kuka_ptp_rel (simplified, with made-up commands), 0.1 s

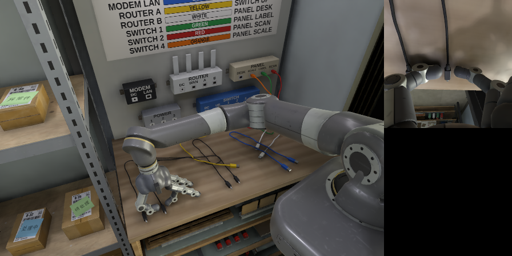R joints 22 108 86 99 -139 116 138, 492 262 5, -16 -6 -99, -14 -99 8, 20, tips 0 -22 157, 30 125 157, 0 21 160, -30 125 156. Torso joints 884. Base. Camera 2 438 711, 68 -44 -59, -56 -82 -4

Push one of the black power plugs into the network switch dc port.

GRIP(12.1)
SET_thumb({thumb_x 0.0, thumb_y 2.6, thumb_z 0.2})
SET_middle({middle_x 0.0, middle_y -2.4, middle_z 0.1})
